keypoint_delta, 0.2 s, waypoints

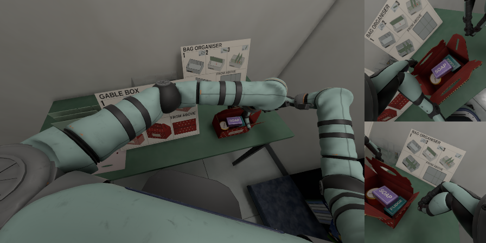R 393 468 361, -41 91 -9, -22 0 98, 0, tips 12 34 104, 18 42 105, 3 41 104. L 237 441 293, 6 96 -26, 22 -26 -94, 81, tips 13 31 89, 18 -110 90, 4 -111 90. Base. Camera 610, -1 84 54, 100 2 0

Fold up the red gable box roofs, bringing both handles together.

R500501501502500498502500497t500503499i499497499m500499500 L509516461487533555485482562t500500500i500500500m500500500 B500500500
